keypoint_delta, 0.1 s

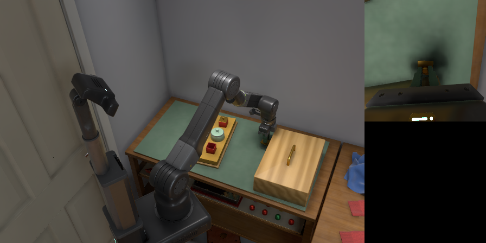R 304 1401 1398, 0 100 0, 54 0 84, 15. Base. Camera 1445, -6 66 75, 100 9 0

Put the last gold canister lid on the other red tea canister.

R495465499503500505497500495 B500500500
